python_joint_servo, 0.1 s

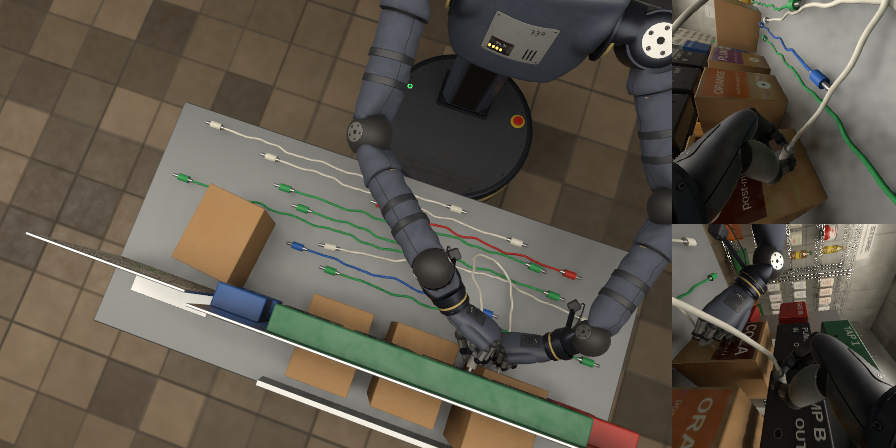R joints 67 1 -51 60 63 -41 -64, 730 126 243, 72 21 -66, -4 97 26, 4, tips 17 33 124, 16 60 124, 7 45 62, -10 43 56, -22 42 51. L joints 60 37 -63 57 106 -46 -107, 717 232 53, 61 -1 -79, 3 100 0, 4, tips 16 -33 124, 16 -59 125, 7 -45 63, -10 -43 56, -22 -42 51. Torso joints 608. Base. Camera 735 -137 1345, -15 -7 -99, -34 94 -2
right.servo_j([1.172, 0.015, -0.883, 1.044, 1.092, -0.709, -1.113])
right.gripper.move(0.004)
right.move_thumb(0.017, 0.033, 0.124)
right.move_index(0.016, 0.060, 0.124)
right.move_middle(0.007, 0.045, 0.062)
right.move_ring(-0.010, 0.043, 0.056)
right.move_little(-0.022, 0.042, 0.051)
left.servo_j([1.050, 0.639, -1.107, 0.995, 1.842, -0.805, -1.862])
left.gripper.move(0.004)
left.move_thumb(0.016, -0.033, 0.124)
left.move_index(0.016, -0.059, 0.125)
left.move_middle(0.007, -0.045, 0.063)
left.move_ring(-0.010, -0.043, 0.056)
left.move_little(-0.022, -0.042, 0.051)
torso.move(0.608)
base.move(0.000, 0.000, 0.000)

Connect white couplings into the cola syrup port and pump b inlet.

right.servo_j([1.176, 0.008, -0.877, 1.014, 1.124, -0.702, -1.159])
right.gripper.move(0.000)
right.move_thumb(0.017, 0.060, 0.112)
right.move_index(0.020, 0.035, 0.113)
right.move_middle(0.007, 0.044, 0.063)
right.move_little(-0.021, 0.041, 0.051)
left.servo_j([1.055, 0.621, -1.100, 0.960, 1.852, -0.821, -1.892])
left.gripper.move(0.000)
left.move_thumb(0.018, -0.062, 0.112)
left.move_index(0.021, -0.032, 0.111)
left.move_middle(0.007, -0.045, 0.062)
left.move_ring(-0.011, -0.042, 0.056)
left.move_little(-0.021, -0.041, 0.051)
